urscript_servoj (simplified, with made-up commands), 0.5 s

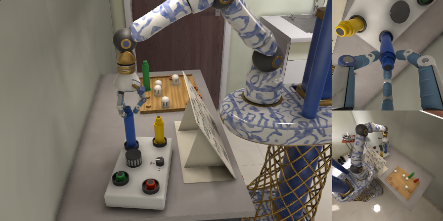R joints -22 36 -12 83 8 59 5, 587 128 1017, 6 1 -100, 100 6 6, 36, tips 0 -25 145, 22 13 146, -23 13 146. Torso joints 576. Base. Camera 494 1039 1552, -4 -86 -51, -100 6 -3
servoj([-0.3827, 0.6303, -0.2125, 1.4425, 0.1402, 1.0271, 0.0808])
rq_move(191)
set_thumb([0.000, -0.025, 0.145])
set_index([0.022, 0.013, 0.146])
set_middle([-0.023, 0.013, 0.146])
set_torso([0.576])
set_base([0.000, 0.000, 0.0000])

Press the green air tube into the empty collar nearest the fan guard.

servoj([-0.3814, 0.6138, -0.2144, 1.4227, 0.1355, 1.0637, 0.0827])
rq_move(172)
set_thumb([0.000, -0.032, 0.146])
set_index([0.027, 0.015, 0.146])
set_middle([-0.027, 0.015, 0.146])
set_base([0.000, 0.000, 0.0001])
